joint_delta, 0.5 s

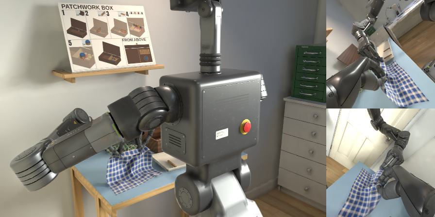R joints 70 37 -83 111 94 -41 -27, 360 33 138, -1 26 -96, -2 96 26, 0, tips 16 45 121, 23 58 124, 6 55 123, -10 43 56, -22 42 51. L joints 37 59 -42 116 -75 62 129, 357 152 137, 1 -26 -97, -5 96 -26, 0, tips 16 -43 123, 24 -57 125, 6 -55 124, -10 -43 56, -22 -42 51. Torso joints 320. Base. Camera -631 630 604, 79 -56 -26, -59 -81 -2

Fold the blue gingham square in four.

R471472513409546489402501t501507498i499494498m500497498r500500500l501499500 L516446481409489517450501t500489496i498508497m500505498r499501501l501500501 B500500500
